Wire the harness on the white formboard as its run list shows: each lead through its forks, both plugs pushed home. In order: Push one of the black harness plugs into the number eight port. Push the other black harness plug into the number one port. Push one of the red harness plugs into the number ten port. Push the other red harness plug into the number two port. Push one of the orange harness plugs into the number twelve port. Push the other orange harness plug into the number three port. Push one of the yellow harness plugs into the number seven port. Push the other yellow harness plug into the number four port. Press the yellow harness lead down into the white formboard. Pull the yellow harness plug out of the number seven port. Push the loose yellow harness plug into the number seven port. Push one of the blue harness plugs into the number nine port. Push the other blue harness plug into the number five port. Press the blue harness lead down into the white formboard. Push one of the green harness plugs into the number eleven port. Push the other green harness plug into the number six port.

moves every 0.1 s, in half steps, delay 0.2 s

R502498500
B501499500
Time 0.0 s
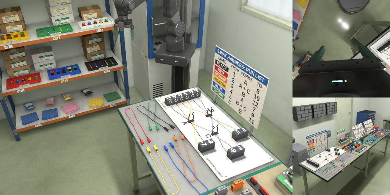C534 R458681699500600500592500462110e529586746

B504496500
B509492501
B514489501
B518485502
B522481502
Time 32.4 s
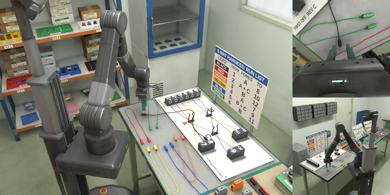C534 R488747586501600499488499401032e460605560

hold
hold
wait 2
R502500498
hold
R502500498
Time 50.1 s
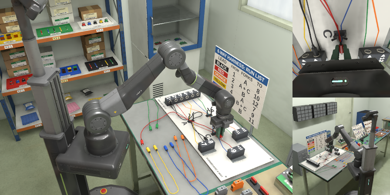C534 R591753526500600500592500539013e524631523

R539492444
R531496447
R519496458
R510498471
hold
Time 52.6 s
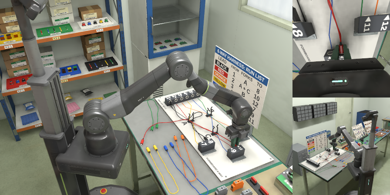C534 R603752507499600501592500539013e530637511

hold
R501498494
R498498502
hold
R496498500
hold
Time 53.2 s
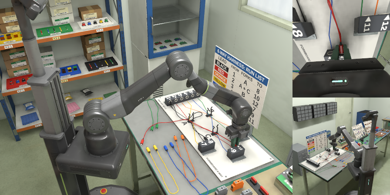C534 R603752507500600500592500539013e530637512

hold
R498498500500502500513
hold
R496498500
hold
hold
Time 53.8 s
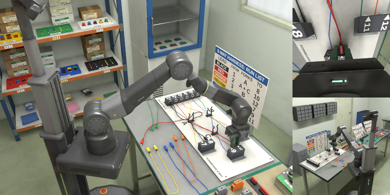C534 R603752507500600500592500539026e530636512

hold
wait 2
R498482500
R496462502500498500500
R488436503500494500500
R473422505500486500500
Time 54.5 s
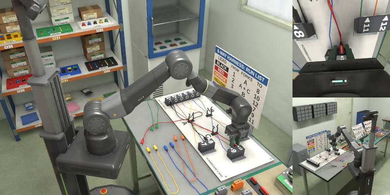C534 R603748507500600500592500539026e528634512

R443432507500466500500
R412456511500446500500
R391480517500432500500
R379494519500422502503
R373502521500420502500
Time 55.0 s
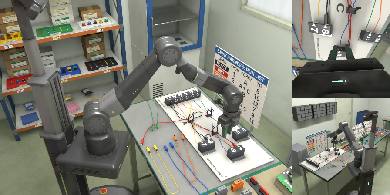C534 R586734510501600500571499570026e514616513

R371504520500420502500
R371506520500418502500
R373506521500418500500
R373504521500420500500
R371504520500420502500
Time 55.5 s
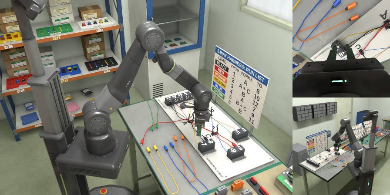C534 R552736516501600500503500600029e497602516

R373504519500420502500
R373504519500418502503
R373504521502418502500
R373506521502420502500
R377510519500426500500
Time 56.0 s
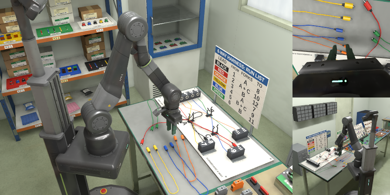C534 R517737521500600500433500574029e480594520

R383518518500434500500
R401532516502452502500
R424544513502470502500
R451542508
R471532505
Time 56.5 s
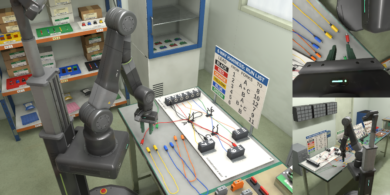C534 R489744526500600500405500530032e473595533

R488516503500500500500
hold
R498500498
hold
R500502500
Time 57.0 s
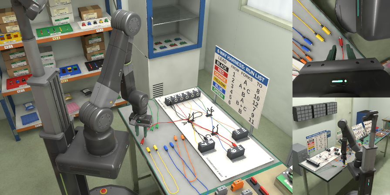C534 R486748527500600500404500529032e476599540

R500514502500494500500
R502526502500488500500
R502538502502488500500
R500532502502492500500
R500516500
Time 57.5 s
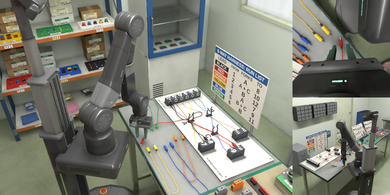C534 R486754527500600500403500523032e481605547

hold
hold
R498498498
hold
R502498500 B499499500
R508500503 B497498500
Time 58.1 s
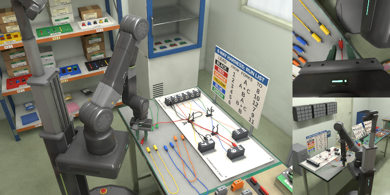C534 R486756528500600500402500521032e484607549

R512500503 B494496500
R516500504 B492495500
R519498506 B491494500
R523498509 B490493500
R525498509e516500482 B490492500
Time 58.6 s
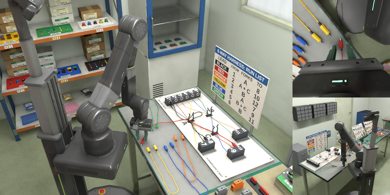C534 R486756528500600500402500521032e481607546

R523498509e521500478 B490492500
R521500507e519500478 B490493500
R521500509e517500480 B490494500
R517498508e517498480 B492494500
R511498505e514498482 B494495500
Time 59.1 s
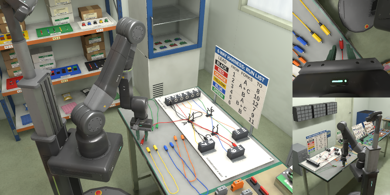C534 R486756528500600500402500521032e480607538

R508498501e510500485 B496497500
hold
hold
hold
R500500498
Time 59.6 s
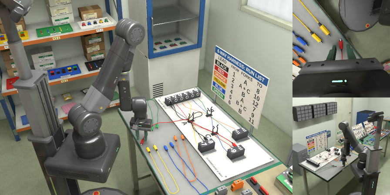C534 R486756527500600500402500521032e480607534

hold
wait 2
R500500498
R504500497
R509500495498500498500
R511500493498500496500e492500513
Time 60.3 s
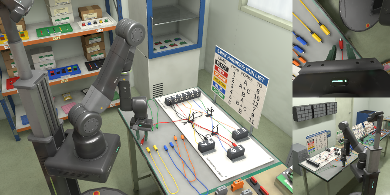C534 R486756527500600500402500521032e480607534

R509500493498500496500e488500517
R507500493e490500513
R505500495498498498500e490500513
R498500498498498500500e488500513
R494502501e490500515
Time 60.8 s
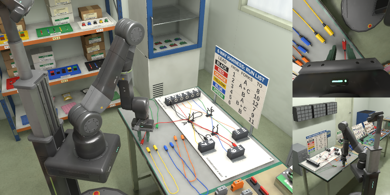C534 R489756526502600499402502521032e478607537

R490502503500500502500e490500513
R489502507502500502500
R489502507502500502500
R489502505502500502500
hold
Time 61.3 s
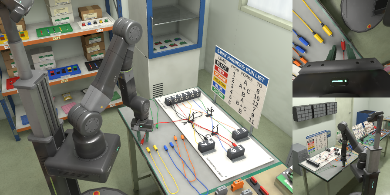C534 R487757527501600499402501520032e476607540

hold
hold
hold
R498506498500500500468
R498512498
R498516500
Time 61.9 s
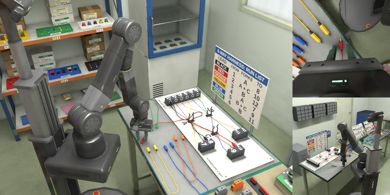C534 R486757528500600500402500520032e476608541

R498514500
R498508498
R498510498
R498510498500500502500
hold
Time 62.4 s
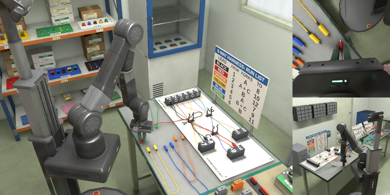C534 R486759528501600500402501520013e478610542

hold
hold
R498510498500500500510
R498510498500500500508
hold
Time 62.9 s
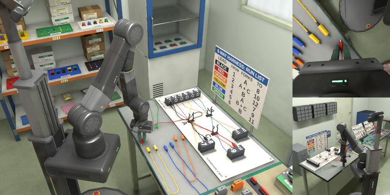C534 R486759528500600500402500521013e478610542

hold
hold
hold
hold
hold
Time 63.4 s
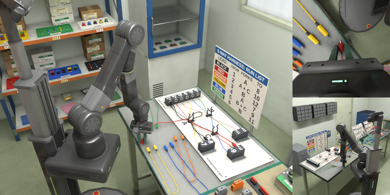C534 R486761528500600500402500520021e479611543

R498498498500500500479
hold
hold
hold
hold
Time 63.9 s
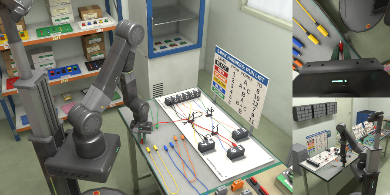C534 R486761528500600500402500520013e479611543

hold
R501484506500502500500
R500468518500508500500
R499456540500526500500
R498454564500546500500
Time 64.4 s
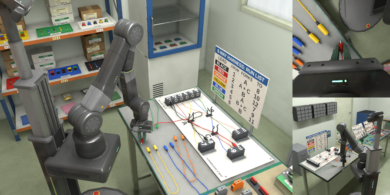C534 R486757529500600500403500523013e475608541

R498460586502564500500
R498470598502578500500
R509480604500584500500
R524484604500584500500
R536490599502584500500
